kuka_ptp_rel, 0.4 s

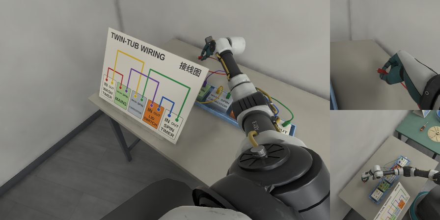R joints 34 50 61 47 -46 18, 574 -651 58, 38 14 -92, 78 -59 23, 2, tips 15 34 125, 16 58 125, 7 45 66, -10 41 59, -22 40 53. Torso joints 315. Base. Camera 83 -50 557, 48 -36 -80, -56 -83 3

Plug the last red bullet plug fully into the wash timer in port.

PTP_REL {A1 2.24, A2 1.52, A3 0.43, A4 17.00, A5 -4.44, A6 -33.29}
GRIP(0.0)
SET_thumb({thumb_x 1.1, thumb_y 0.3, thumb_z -0.4})
